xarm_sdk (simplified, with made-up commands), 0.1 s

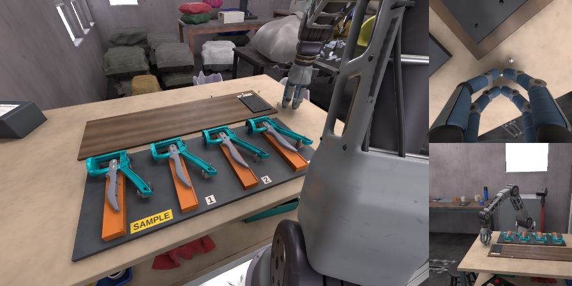R 767 -325 23, 0 -1 -100, 82 -58 1, 6, tips 18 -9 147, 18 13 147, -18 7 147, -18 -7 147. Base. Head -22 42. Camera 327 159 359, 69 -27 -68, -37 -93 0
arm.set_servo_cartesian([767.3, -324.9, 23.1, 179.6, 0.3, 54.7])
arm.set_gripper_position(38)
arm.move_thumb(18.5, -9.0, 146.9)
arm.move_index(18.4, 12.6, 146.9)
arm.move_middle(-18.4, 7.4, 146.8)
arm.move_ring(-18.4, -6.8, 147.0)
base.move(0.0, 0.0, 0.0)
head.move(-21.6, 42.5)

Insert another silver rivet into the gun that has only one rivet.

arm.set_gripper_position(0)
arm.move_thumb(18.5, -4.9, 146.1)
arm.move_index(18.4, 7.8, 146.0)
arm.move_middle(-18.4, 7.4, 145.8)
arm.move_ring(-18.4, -6.5, 145.8)
base.move(0.0, -0.3, 0.0)
